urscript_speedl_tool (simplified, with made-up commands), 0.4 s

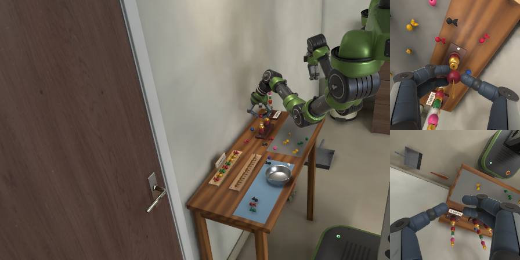R 529 852 1827, 0 100 0, -4 0 -100, 24, tips 0 -21 129, 12 20 130, -12 20 131. L 213 964 1662, 1 100 0, -99 1 17, 16, tips 0 17 128, 12 -16 131, -12 -16 131. Base. Camera 1880, -8 51 86, 99 15 0

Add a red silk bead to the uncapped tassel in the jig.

right: speedl(in_tool([0.000, 0.000, 0.000, 0.00, 0.00, 0.00]), a=5)
right: rq_move(207)
right: set_thumb([0.000, 0.000, 0.000])
right: set_index([0.000, 0.000, 0.000])
right: set_middle([0.000, 0.000, 0.000])
left: speedl(in_tool([-0.001, 0.000, 0.032, 0.00, 0.00, 0.00]), a=5)
left: rq_move(221)
left: set_thumb([0.000, 0.008, 0.003])
left: set_index([0.000, -0.006, 0.001])
left: set_middle([0.000, -0.006, 0.001])
set_base([0.000, 0.000, 0.000])
